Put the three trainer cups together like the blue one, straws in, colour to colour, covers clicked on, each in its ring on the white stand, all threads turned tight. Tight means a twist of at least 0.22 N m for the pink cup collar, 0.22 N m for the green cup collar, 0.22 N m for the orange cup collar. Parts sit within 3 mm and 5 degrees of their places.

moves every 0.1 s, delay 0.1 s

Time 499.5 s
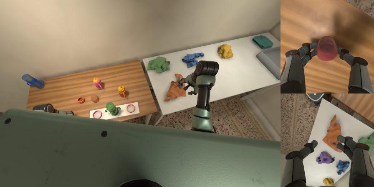C566 R577655329499600507431494572051t500465645i512533646m488534646e570624250 L366705291500600500419500442047t500532645i512467646m488468646e383595234

L510476516499501499500
L515467525498502499500
L519460532497502499500
L522455534496503499500
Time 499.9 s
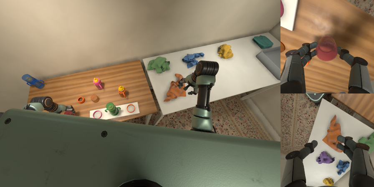C566 R577655329499600507431494572051t500465645i512533646m488534646e570624250 L371694299501600498418499443047t500532645i512467646m488468646e379591236

L523451535496503500500
L520453532497503501500
L517458532498503502500
L515469537500502503500
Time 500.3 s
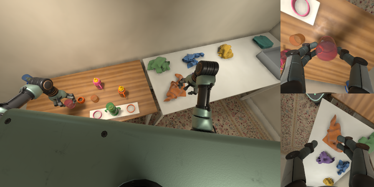C566 R577655329499600507431494572051t500465645i512533646m488534646e570624250 L379674314500600493415496447047t500532645i512467646m488468646e375584244

L513481543503501503500
L515494549505501501500
L521503552505501500500
L530505553504502500500
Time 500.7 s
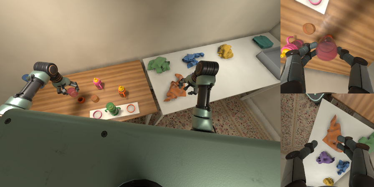C566 R577655329499600507431494572051t500465645i512533646m488534646e570624250 L385667333497600497414496448047t500532645i512467646m488468646e383596254

L537502552503504500500
L542498546502505499500
L544496541501506499500
L539497532501506499500
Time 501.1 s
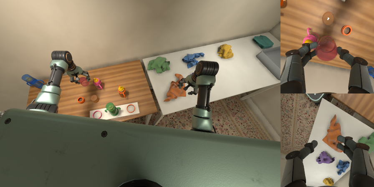C566 R577655328499600507431494572051t500465645i512533646m488534646e570624249 L403667357499600500411499454047t500532645i512467646m488468646e408610277

L532498524501505499500
L521501515500503499500
L512504508500502500500
L505504503
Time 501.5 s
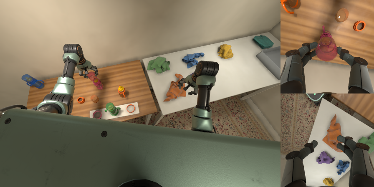C566 R577655328499600507431494572051t500465645i512533646m488534646e570624249 L412667364500600499409500459047t500532645i512467646m488468646e417610285

hold
hold
hold
L500503498502500501500t500479494i500517497m500517497
L500507497505500502500t500470488i500524493m500524493
